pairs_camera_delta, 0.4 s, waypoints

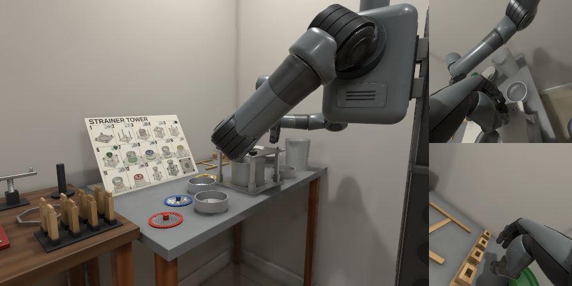R 114 -4 1375, -16 93 33, -69 -34 64, 38, tips 16 20 123, 26 74 125, 6 74 125, -13 40 66. L 233 -16 972, -2 99 13, -35 12 -93, 22, tips 17 -29 123, 25 -66 125, 6 -67 124, -13 -42 56. Base. Camera 312, 0 -99 -15

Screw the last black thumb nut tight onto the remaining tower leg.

R: position x=+0 y=+0 z=+0 grip=-1 thumb thumb_x=+0 thumb_y=+0 thumb_z=+0 index index_x=+0 index_y=+0 index_z=+0 middle middle_x=+0 middle_y=+0 middle_z=+0 ring ring_x=+0 ring_y=+0 ring_z=+0 | L: position x=+3 y=+2 z=-3 rotation rx=+0.2 ry=+0.1 rz=+0.0 grip=-14 thumb thumb_x=+1 thumb_y=-13 thumb_z=-4 index index_x=-1 index_y=+5 index_z=-2 middle middle_x=+0 middle_y=+7 middle_z=-3 ring ring_x=+0 ring_y=+1 ring_z=+0
